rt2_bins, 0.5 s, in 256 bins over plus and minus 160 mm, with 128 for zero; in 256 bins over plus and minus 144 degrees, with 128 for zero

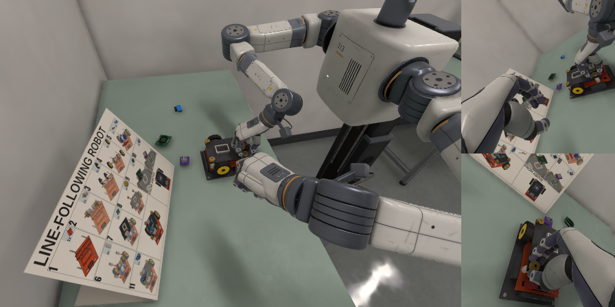R 439 49 86, 0 0 -100, 98 -22 0, 12, tips 15 31 125, 24 57 125, 6 59 125, -11 43 56, -22 42 51. L 514 292 257, 13 -32 -94, -36 87 -34, 26, tips 15 -26 125, 24 -67 125, 7 -67 126, -10 -40 66, -21 -39 60. Base. Camera 646 549 657, -20 -65 -73, -97 25 4

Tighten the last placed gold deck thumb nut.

0 128 128 128 128 128 128 186 128 121 128 128 136 128 128 135 128 128 127 133 128 127 132 128 128 128 128 128 128 187 128 128 128 128 128 128 128 128 128 128 128 128 128 128 128 128 128 128
